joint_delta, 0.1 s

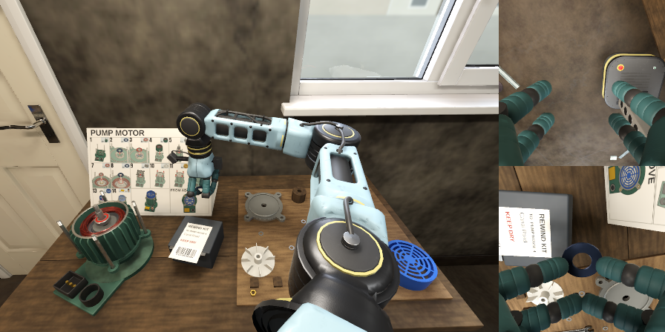R joints 91 84 -85 103 91 -96 89, 424 -434 159, -1 0 -100, 34 -94 0, 21, tips 19 -18 109, 19 19 109, -19 6 108, -19 -6 108. L joints 125 102 -98 128 -78 115 -60, 303 400 241, 0 0 -100, 0 -100 0, 56, tips 19 36 131, 19 -36 131, -19 -37 131, -19 36 131. Torso joints 619. Base. Head -62 34. Camera 94 -78 577, 39 -73 -57, -88 -47 0

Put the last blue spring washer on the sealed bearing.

R523375495445507487571485t500503499i500495498m500497498r500503498 L498503498502497497498499t500500500i500500500m500500500r500500500 T502 B500500500
